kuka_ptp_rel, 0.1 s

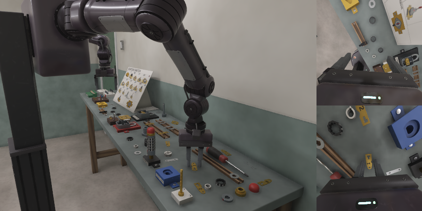R joints 85 78 -125 99 -50 -7 58, 356 -436 14, 0 0 -100, -77 63 0, 27. L joints 122 78 -134 117 -75 0 -3, 381 363 171, 0 0 -100, 77 -64 0, 110. Torso joints 850. Base. Camera -156 -923 411, 57 78 -26, 81 -59 -1

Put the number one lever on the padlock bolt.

R: PTP_REL {A1 -0.18, A2 -0.07, A3 -0.06, A4 -0.11, A5 0.22, A6 0.01, A7 -0.04}
L: PTP_REL {A1 -0.03, A2 -0.08, A3 0.00, A4 -0.03, A5 0.03, A6 0.03, A7 0.03}
